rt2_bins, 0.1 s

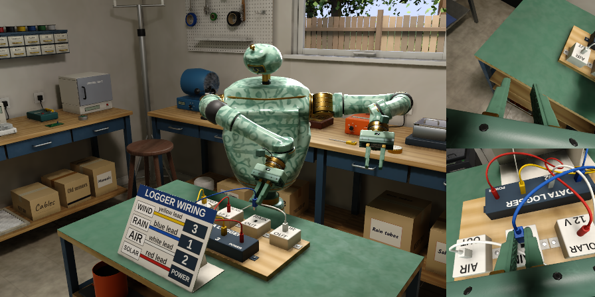R 615 -24 1012, 60 -43 -67, -56 -83 3, 12. L 520 365 1106, 67 -19 -71, -27 -96 1, 32. Base. Camera 1916 21 1603, -95 -11 -30, -11 99 -3

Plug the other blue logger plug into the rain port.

0 128 129 125 128 127 128 255 128 128 128 128 128 128 181 128 128 128
